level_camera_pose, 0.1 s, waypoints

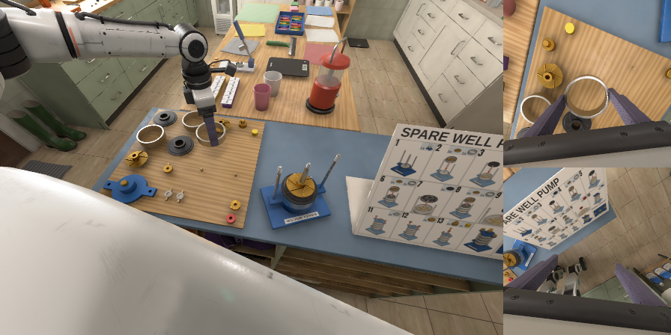R 481 156 40, 0 100 0, 62 0 -78, 128. L -132 443 463, 0 100 0, 33 0 -95, 95. Base. Head 23 54. Camera 1358, 0 81 58, 100 0 0
R620539260500600500562500422128 L467611366500600500533500405095 B500500500 E500500

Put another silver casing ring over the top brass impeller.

R620539260500600500563500422128 L479601356500600500531500405087 E496495
